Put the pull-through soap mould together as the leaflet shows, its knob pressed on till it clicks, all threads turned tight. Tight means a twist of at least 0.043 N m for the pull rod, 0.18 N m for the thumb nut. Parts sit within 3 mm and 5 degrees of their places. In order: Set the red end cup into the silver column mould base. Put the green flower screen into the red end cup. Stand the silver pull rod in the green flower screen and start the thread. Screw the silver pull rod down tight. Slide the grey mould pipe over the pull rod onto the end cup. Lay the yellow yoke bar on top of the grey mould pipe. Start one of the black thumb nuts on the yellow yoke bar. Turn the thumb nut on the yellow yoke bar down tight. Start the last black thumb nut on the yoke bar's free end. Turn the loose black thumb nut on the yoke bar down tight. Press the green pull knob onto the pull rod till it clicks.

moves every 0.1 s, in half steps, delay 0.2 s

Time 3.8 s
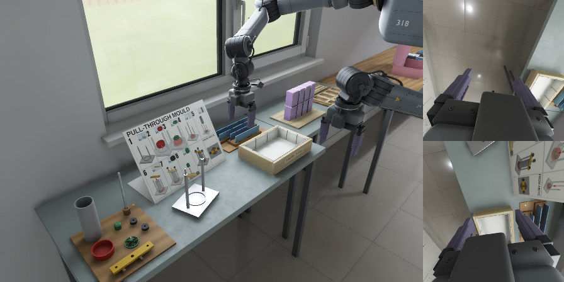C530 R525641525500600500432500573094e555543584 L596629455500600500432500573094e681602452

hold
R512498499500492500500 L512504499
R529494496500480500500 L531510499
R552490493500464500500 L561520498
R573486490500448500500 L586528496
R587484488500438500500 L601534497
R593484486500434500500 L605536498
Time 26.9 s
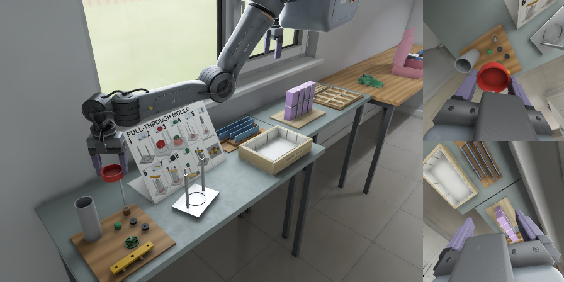C530 R571602629500600500464500593094e620517679 L421641445500600499600500502068e503584477

L565536598
L572540589
L585544573501498498500
L595548556500496500500
L603552530500494500500
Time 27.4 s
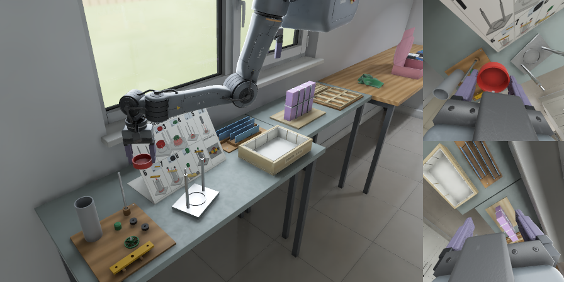C530 R571602629500600500464500593094e620517679 L438651473500600500600500502068e523595494

L606556506501494498500
L601564491503494499500
L596572488502494501500
L582580489500494500500
L560584490500494500500
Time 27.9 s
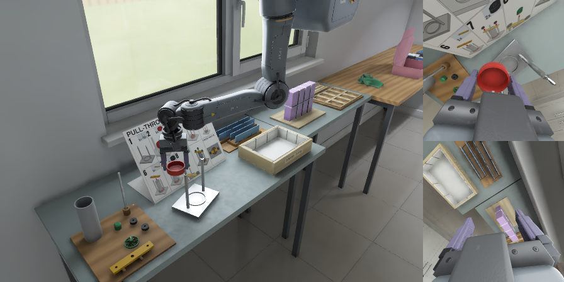C530 R571602629500600500464500593094e620517679 L468668479500600500600500508068e555598495

L535572493500496500500
L516556496500498500500
L504534500
L502516501
L500506500
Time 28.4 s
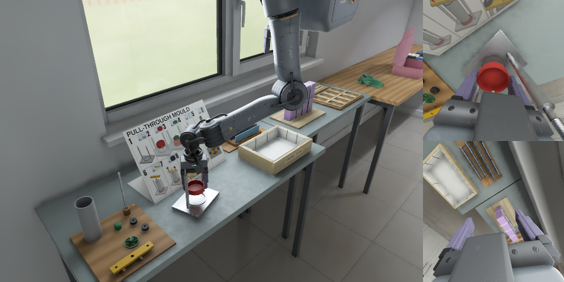C530 R571602629500600500464500593094e620517679 L480686477500600500599500511068e561596487

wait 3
L500500500
hold
hold
L498512499
L499524497
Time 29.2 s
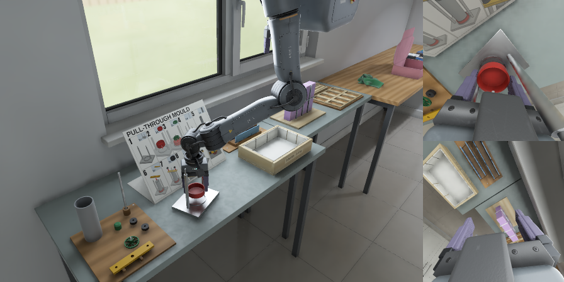C530 R571602629500600500464500593094e620517679 L480688477500600500599500511068e560596486

L499526497
L499522497
L500516500
L499512502
L500510500
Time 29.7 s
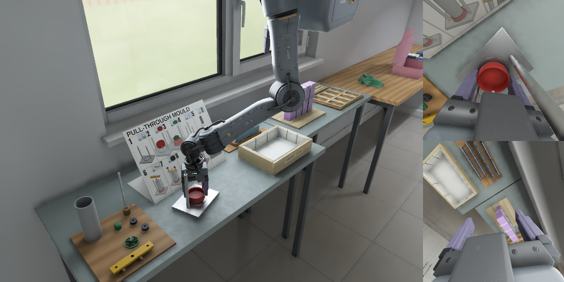C530 R571602629500600500464500593094e620517679 L480694477500600500599500511068e558596484

L500506500
hold
L500500500
hold
hold
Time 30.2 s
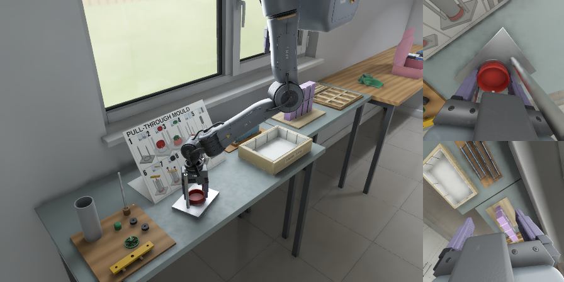C530 R571602629500600500464500593094e620517679 L480696477500600500599500511068e557596484

L500500500499500502513
hold
hold
hold
hold
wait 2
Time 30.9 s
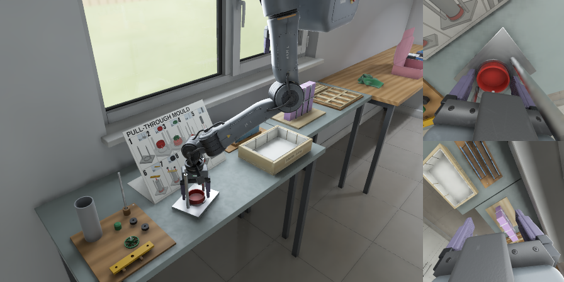C530 R571602629500600500464500593094e620517679 L480696477500600500599500511081e557596483

hold
L500474500
L496446500500498500500
L482428499501494498500e508504533
L461418499501492498500e486508543
L433418499498488499500e457510539
L415426493498486499500e432508527
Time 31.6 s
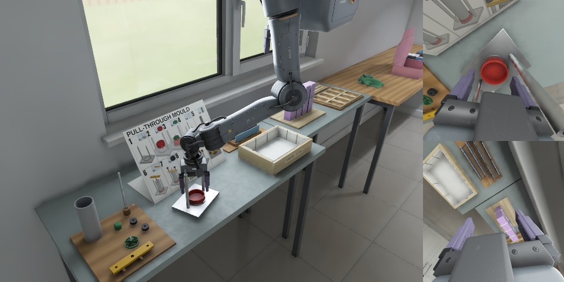C530 R571602629500600500464500593094e620517679 L479686477500600500599500513081e560596487

L406438481500484500500
L405446463500484500460
L413456442500484500460
L422462424500486500460
L436472409500492500500
